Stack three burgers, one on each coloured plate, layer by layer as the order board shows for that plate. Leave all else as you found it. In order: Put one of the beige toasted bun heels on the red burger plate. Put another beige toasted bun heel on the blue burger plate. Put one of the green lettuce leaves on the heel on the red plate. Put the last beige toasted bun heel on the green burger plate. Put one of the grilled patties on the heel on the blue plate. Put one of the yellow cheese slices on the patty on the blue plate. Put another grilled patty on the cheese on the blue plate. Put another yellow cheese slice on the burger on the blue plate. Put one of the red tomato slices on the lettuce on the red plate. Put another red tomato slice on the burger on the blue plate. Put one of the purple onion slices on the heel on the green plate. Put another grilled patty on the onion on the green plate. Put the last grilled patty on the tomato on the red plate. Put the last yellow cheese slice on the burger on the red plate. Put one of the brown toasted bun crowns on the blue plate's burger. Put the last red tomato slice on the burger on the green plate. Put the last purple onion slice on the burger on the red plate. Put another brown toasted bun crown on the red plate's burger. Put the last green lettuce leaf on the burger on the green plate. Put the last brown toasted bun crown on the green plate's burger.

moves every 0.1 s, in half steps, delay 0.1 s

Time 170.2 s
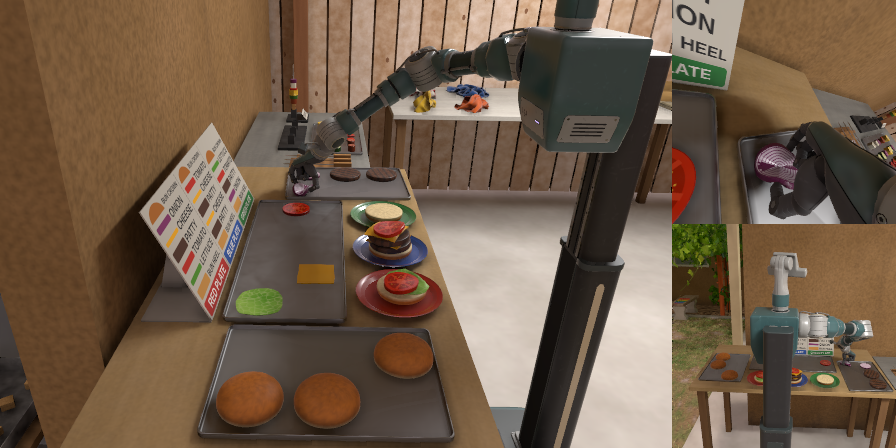C526 R480660636501600499425502566030t515515613i516577611m506543570r490540562l479539556e567565629

R501510497t500504499i500497499m500500497r500500497l500500498
R503512497t500503499i500498499m500500497l500500498
R504510499t500502499m500500497r500501498l500501498
R504508499t500502499i500498499m500501499
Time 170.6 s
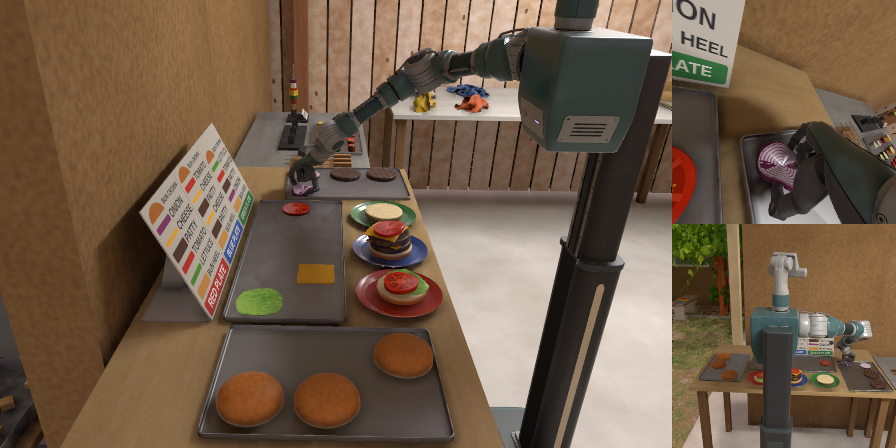C526 R479662636501600499425502566033t515513612i515580610m506543565r490540559l479540553e566566628

Rt500502499m500501501r499501500l500501500
Rt500501500i500498499m500500503r500501502l500500502
Rm500500504r500500503
Rr500500503l501499503
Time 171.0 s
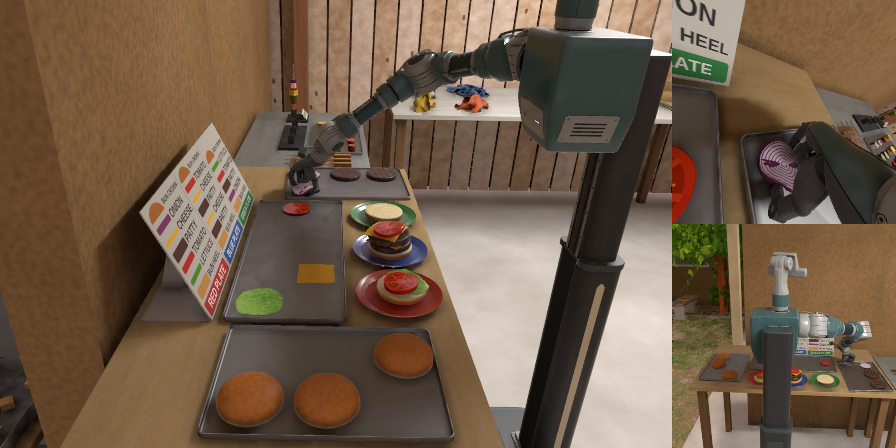C526 R479663636502600499425502566035t515512611i515581610m506544567r490541559l478541554e566566628

R503496497m500500503r500499503
R503486497i500497499l500499502
R504470499m500499502r500500502
R504456499t500502500i500498500l500500501
